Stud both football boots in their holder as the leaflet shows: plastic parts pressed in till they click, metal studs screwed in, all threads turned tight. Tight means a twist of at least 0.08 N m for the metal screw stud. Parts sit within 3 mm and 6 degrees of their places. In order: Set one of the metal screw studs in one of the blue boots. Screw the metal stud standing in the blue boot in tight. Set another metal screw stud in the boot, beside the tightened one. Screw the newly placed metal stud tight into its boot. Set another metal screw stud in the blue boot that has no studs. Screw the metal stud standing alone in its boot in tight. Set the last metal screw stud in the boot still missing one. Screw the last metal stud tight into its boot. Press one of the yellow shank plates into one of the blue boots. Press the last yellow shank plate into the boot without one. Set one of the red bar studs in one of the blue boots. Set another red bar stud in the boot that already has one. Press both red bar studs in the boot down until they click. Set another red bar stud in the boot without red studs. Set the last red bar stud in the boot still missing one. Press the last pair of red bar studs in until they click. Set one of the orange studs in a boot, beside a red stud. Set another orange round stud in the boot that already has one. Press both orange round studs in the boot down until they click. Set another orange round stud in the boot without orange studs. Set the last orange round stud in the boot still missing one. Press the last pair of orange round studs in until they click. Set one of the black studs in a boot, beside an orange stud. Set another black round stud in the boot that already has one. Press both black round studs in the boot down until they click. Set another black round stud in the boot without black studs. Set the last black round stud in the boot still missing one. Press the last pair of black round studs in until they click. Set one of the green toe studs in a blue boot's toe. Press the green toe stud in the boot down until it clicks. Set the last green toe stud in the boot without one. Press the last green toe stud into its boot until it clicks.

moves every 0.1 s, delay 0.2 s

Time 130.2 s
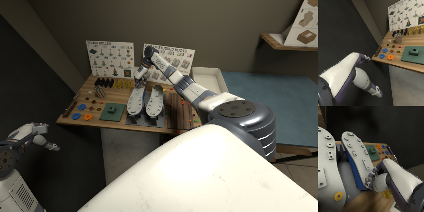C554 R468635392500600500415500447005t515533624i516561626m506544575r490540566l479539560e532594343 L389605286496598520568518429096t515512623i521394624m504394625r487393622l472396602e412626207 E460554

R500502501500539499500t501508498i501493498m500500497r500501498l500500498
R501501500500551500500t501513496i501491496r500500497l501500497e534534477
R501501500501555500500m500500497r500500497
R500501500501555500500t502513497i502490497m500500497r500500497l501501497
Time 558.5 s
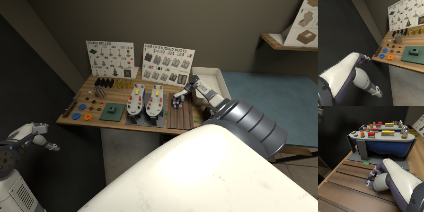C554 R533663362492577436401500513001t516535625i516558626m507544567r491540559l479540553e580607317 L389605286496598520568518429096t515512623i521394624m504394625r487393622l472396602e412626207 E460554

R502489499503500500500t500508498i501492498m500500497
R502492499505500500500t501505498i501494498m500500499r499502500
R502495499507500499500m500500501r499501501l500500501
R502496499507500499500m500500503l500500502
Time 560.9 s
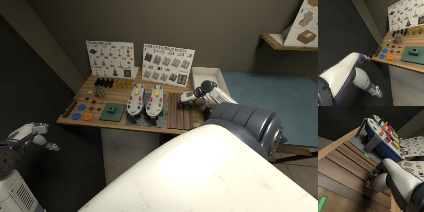C554 R544656359501600506401500512002t516534624i516558626m507544567r490542560l478541554e603604284 L389605286496598520568518429096t515512623i521394624m504394625r487393622l472396602e412626207 E460554

R508502495516499498500
R508501496516500498500
R508502496516500498500
R508502496516500498500
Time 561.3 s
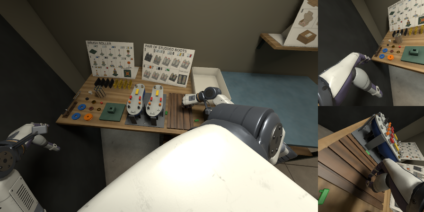C554 R548657358503596528401500511002t516534624i516558626m507544567r490542560l478541554e603606271 L389605286496598520568518429096t515512623i521394624m504394625r487393622l472396602e412626207 E460554

R508503495516500498500
R508504496516500499500e490506468
R507504496516499499500
R506505496516499499500
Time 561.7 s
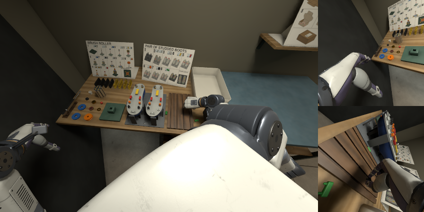C554 R551657357506588548401500512002t516534624i516558626m507544567r490542560l478541554e602607259 L389605286496598520568518429096t515512623i521394624m504394625r487393622l472396602e412626207 E460554

R506505496517500498500
R506507496516500498500
R505508497513500499500
R503510498510500499500
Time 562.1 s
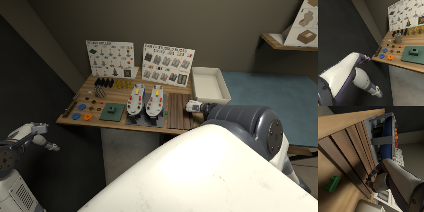C554 R553658356507575566401500511002t516534624i516558626m507544567r490542560l478541554e597608248 L389605286496598520568518429096t515512623i521394624m504394625r487393622l472396602e412626207 E460554

R502507500
hold
R500500500
Rt501505499i501494498m500500501l501499501
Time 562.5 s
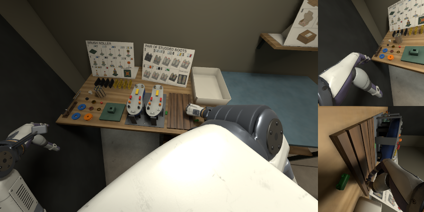C554 R555661356509565576401500511002t516534624i516558626m507544567r490542560l478541554e595609243 L389605286496598520568518429096t515512623i521394624m504394625r487393622l472396602e412626207 E460554

hold
hold
hold
hold
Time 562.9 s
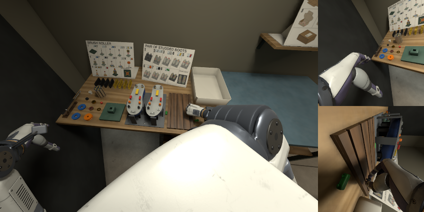C554 R555661356509565576401500511002t516534625i516558626m507544567r490542560l479540554e595609243 L389605286496598520568518429096t515512623i521394624m504394625r487393622l472396602e412626207 E460554

hold
R499501500
R499502500501499500500
R499503500
R499504500
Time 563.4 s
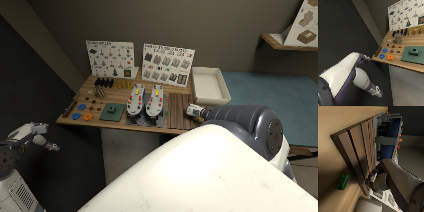C554 R555661356508565576401500511002t516533625i516558626m507544568r490542560l479540555e595609243 L389605286496598520568518429096t515512623i521394624m504394625r487393622l472396602e412626207 E460554

R499506500
R500505500
hold
R500500500t501508498i501493498
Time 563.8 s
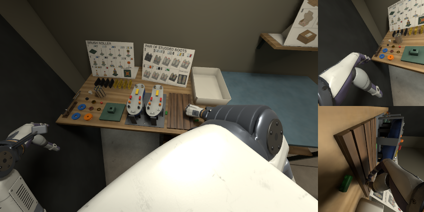C554 R555663356508564577401500510002t516533625i516557626m507544568r490542560l479540555e594609243 L389605286496598520568518429096t515512623i521394624m504394625r487393622l472396602e412626207 E460554

Rm500500499r500500499l500501499
hold
Rt502508498
hold
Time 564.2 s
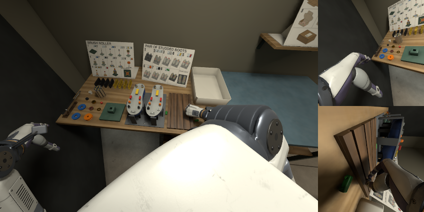C554 R554663356508564576401500510002t515534625i516557626m507544567r490542559l479541554e594609243 L389605286496598520568518429096t515512623i521394624m504394625r487393622l472396602e412626207 E460554

hold
Rt501505499i501496499
Rt500501500i500499500
Rt500498500i500501500
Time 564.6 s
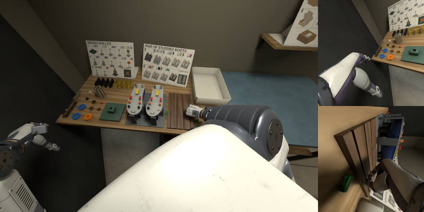C554 R555663356508564576401500510002t516534625i516557626m507544567r490542559l479541554e594609243 L389605286496598520568518429096t515512623i521394624m504394625r487393622l472396602e412626207 E460554

Rt500496500i499503500
Rt500494499i499508499m500500501r500500501l500500501
Rt500493499i499509499m500499503r500500502l500499502
Rt500497500m500498504r500500503l500499504
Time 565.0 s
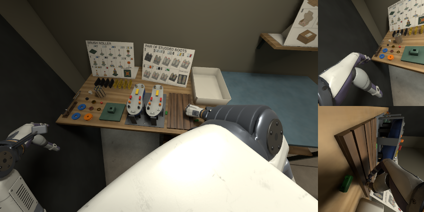C554 R555663356508564576401500510006t516530625i516559626m507544567r490542559l479541554e594609243 L389605286496598520568518429096t515512623i521394624m504394625r487393622l472396602e412626207 E460554

Ri500503500m500499504r500500503
Rt500501500l501499503
Ri500499500m499500502r500500502l500500502
R500498500i500499500m499500502
R500493500r500499502l500500501
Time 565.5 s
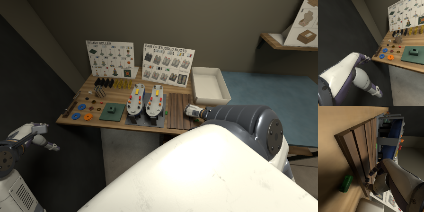C554 R555663356508564576401500510014t515526624i515568625m507543572r490542563l479539558e594609243 L389605286496598520568518429096t515512623i521394624m504394625r487393622l472396602e412626207 E460554

R500489501499502500500m500501501
R499490502498506501500m500501501
R498493502497510501500m500501501
R497495502496512501500
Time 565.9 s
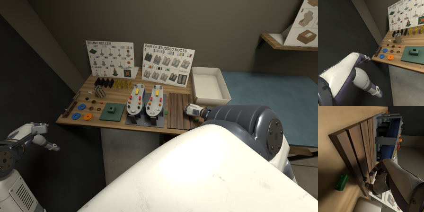C554 R555660356509565576401500512013t515527624i515567625m506543573r490541565l478539559e595609243 L389605286496598520568518429096t515512623i521394624m504394625r487393622l472396602e412626207 E460554

R496494503496513501500e477517495
R496494504495514501500e477517497
R496495504495515501500e475517499
R497495505495516502500e472519500
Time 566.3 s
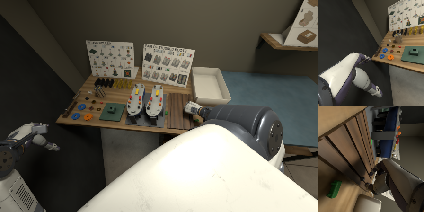C554 R554658357520569570404499528013t515527624i515567625m506543574r490541565l478539559e588614241 L389605286496598520568518429096t515512623i521394624m504394625r487393622l472396602e412626207 E460554

R496495505495518502500e471519503
R496495505494519503500e472518506
R495495506494520503500e475516509
R496495507494521504500e476515512
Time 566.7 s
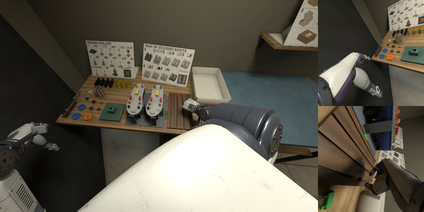C554 R553656359532574559412500548013t515527624i515567625m506543574r490541565l478539559e578621241 L389605286496598520568518429096t515512623i521394624m504394625r487393622l472396602e412626207 E460554

R496495507495522504500e478515515
R496495507495523505500e478514518
R495495508494525506500e479514522
R495495509495526507500e480512525
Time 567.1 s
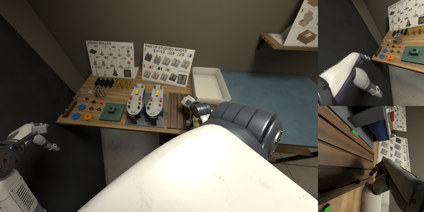C554 R552654360543580542430500571013t515527624i515567625m506543574r490541565l478539559e569626245 L389605286496598520568518429096t515512623i521394624m504394625r487393622l472396602e412626207 E460554

R495496509495528508500e483511528
R496497509496529509500e488508530
R496496509496530509500e494506533
R497497509497532510500e498504534
